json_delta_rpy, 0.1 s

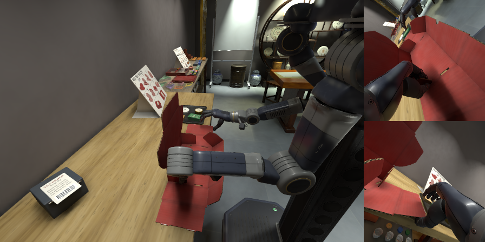R 393 -205 844, 68 -6 -73, 73 -7 68, 63, tips 15 7 124, 21 85 125, 4 85 125, -13 86 122, -27 88 109. L 451 171 819, 22 0 -97, -1 100 -1, 0, tips 17 -41 123, 23 -53 124, 3 -53 124, -12 -54 120, -27 -53 109. Base. Camera 334 584 1317, 21 -84 -49, -97 -22 -4

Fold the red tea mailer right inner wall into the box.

{"right": {"position": {"x": 0.4, "y": 4.6, "z": 13.3}, "rotation": {"roll": 0.0, "pitch": 1.3, "yaw": 0.4}, "grip": 0.64}}
